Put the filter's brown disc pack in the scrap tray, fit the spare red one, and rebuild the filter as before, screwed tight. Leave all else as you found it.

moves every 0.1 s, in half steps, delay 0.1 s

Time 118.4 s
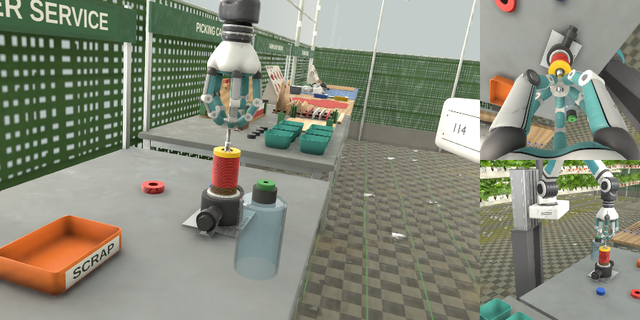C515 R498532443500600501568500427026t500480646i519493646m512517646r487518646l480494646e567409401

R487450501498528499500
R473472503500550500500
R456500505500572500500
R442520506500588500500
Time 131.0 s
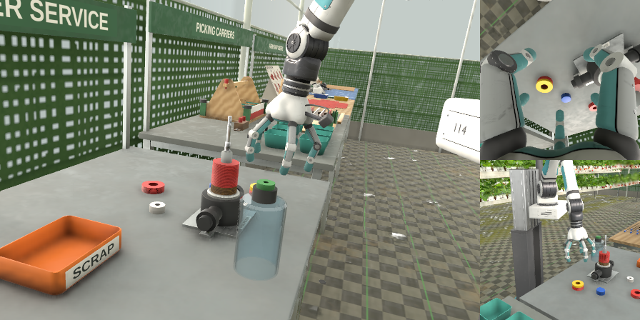C515 R528557461488599503403487521123t500430646i566478647m541556647r459556646l434479647e575412414

R500504425501494509500
R492510431502494507500
R475518446500494506500
R461522466500494506500
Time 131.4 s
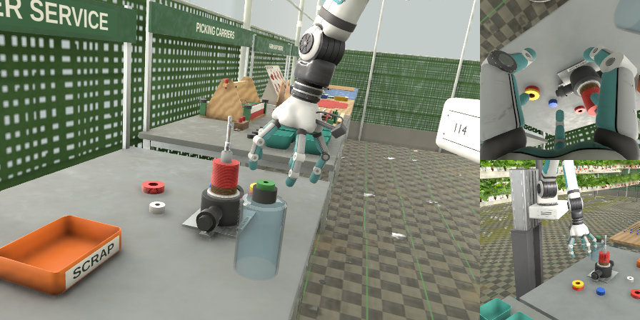C515 R528558445481598504403481516123t500430646i566478647m541556647r459556646l434479647e576408407

R449524487
R446524501
R450520507499500502500
R459514506
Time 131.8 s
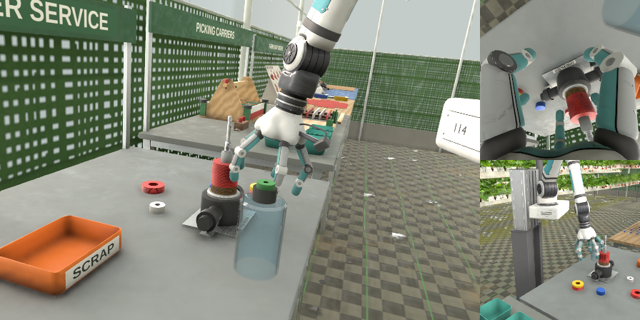C515 R517563441479598503403479514123t500430646i566478647m541556647r459556646l434479647e568412409

R469510503
R478506502
R489502500
R498500499
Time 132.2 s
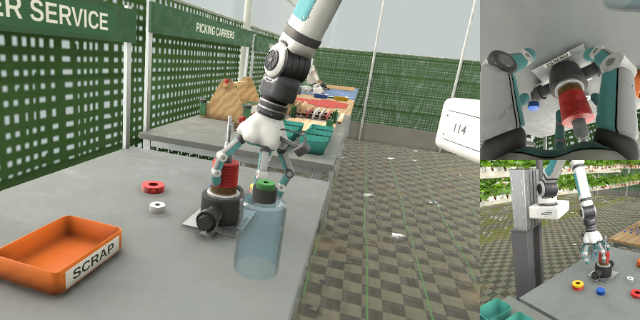C515 R509566442478598503403478514123t500430646i566478647m541556647r459556646l434479647e563416410

hold
Rt500505500i500501500m499498500r502498500l501500500
Rt500509500i496502500m497496500r504495500l504501500
Rt500511500i493503500m495493500r506493500l508502500
Rt500510500i490503500m493491500r506491500l510503500
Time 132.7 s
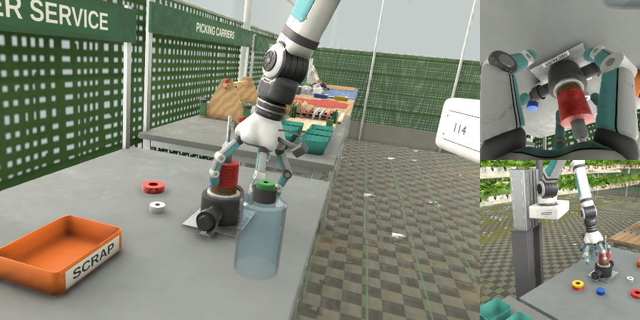C515 R509567442478598503403478514118t500434646i566479647m540555646r460554646l435479647e562416410

Ri489503500m493491500r507491500l511504500
Ri489503500m493491500r506492500l511504500
Rt500503500i496501500m497496500r501500500l504502500
Rt500504500i496502500m500501500r500501500l505501500
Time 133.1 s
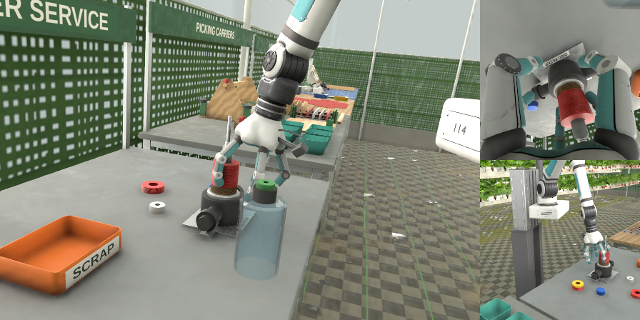C515 R509566442478598503403478514097t500444646i554482647m534546647r466546646l447483647e562416410

Rt500504500i497501500
Rt500507499i488504498m492490498r509489499l512504498
Rt500518496i473509492m482476493r519475493l527509492
Rt500526492i463512485m474466486r526465486l537512485
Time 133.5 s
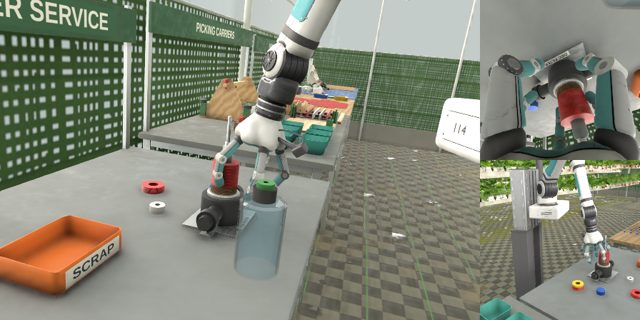C515 R509566442478598503403478514094t500449646i548484647m533545646r466546646l452484647e562416410

Rt500495501i508497501m498501500r503498500l492497501
Rm499506502l479493506
Rm498511502r501506502
Rr504503500
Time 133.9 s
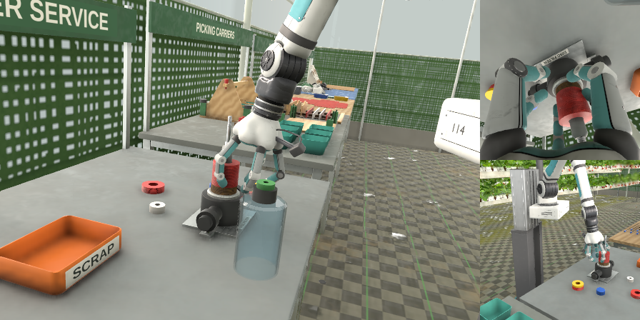C515 R508566442478598503403478514081t500455645i537488644m533537646r466539646l464488644e562416410

Ri504499501m496504501r506502501
Rm495502500r507501500
Rr507500500
R502494501m494500499r508500499
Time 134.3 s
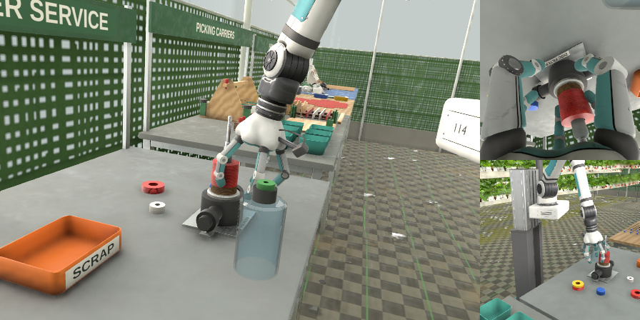C515 R509566442478598503403478514091t500449646i549484647m533544647r466543647l452484647e562416410

R502486501r509499499
R500470500m493499499
R501450498r509499499
R503432499m492498499r510499499
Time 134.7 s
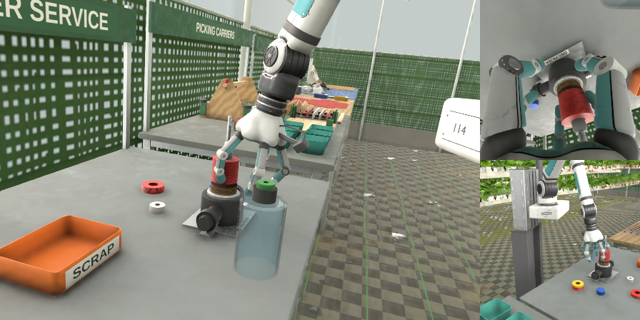C515 R509563442478598503403478514090t500449646i549484647m533544647r467543647l452484647e564415409

R503422499m491498499
R501416498m491497499r511498499
R500416500m490497499
R500418500m490496499r512498499
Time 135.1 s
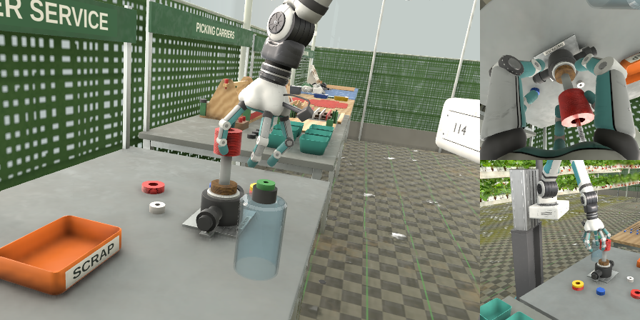C515 R509547442478598503403478514090t500449646i549484647m533544647r467543647l452484647e574406402

R502420501m489496499r512497498
R504430501m488496499
R504448506m488496499r513497498
R508468514500502500500m487496499
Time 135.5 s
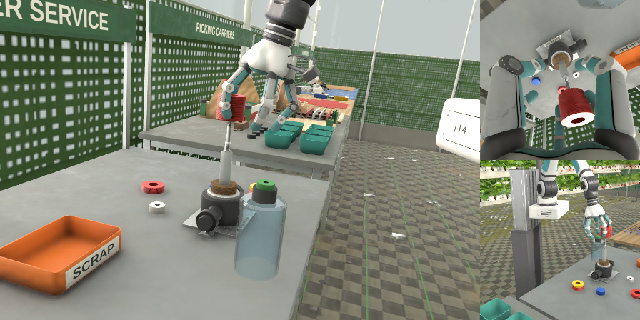C515 R509530442478598503403478514089t500449646i549484647m533543647r468542647l452484647e583401395

R514486525
R525506541500504500500m486496498r513498498
R534524558500506500500m485496498r514497498
R539540568500506500500
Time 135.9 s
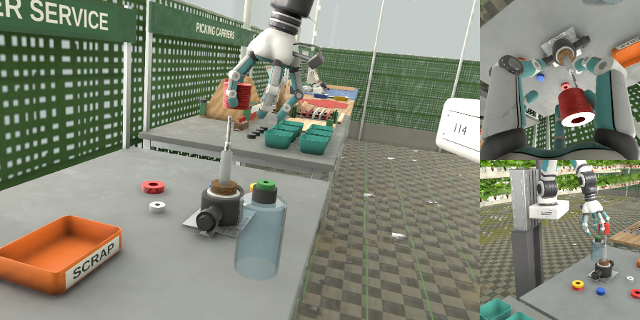C515 R512527448478598504404478516088t500449646i549484647m533542647r468542647l452484647e585400395

R542552571500506500500m484496498
R543562572500506500500r515497498
R540568569502508501500m483496497
R538574563502508501500r516497498
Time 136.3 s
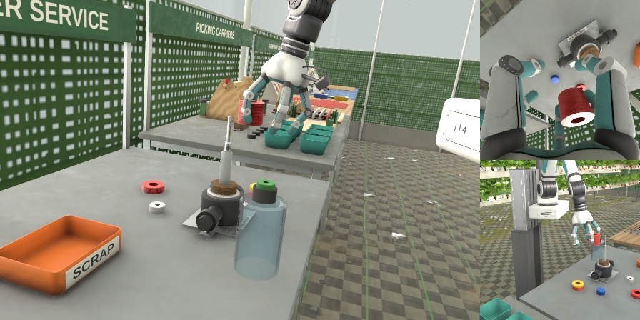C515 R520536461479598504404478520088t500449646i549484647m533542647r468542647l452484647e582405406

R536578558502508501500
R533582553502508501500m482496497
R528586545502508501500r517497498
R522584532500506500500
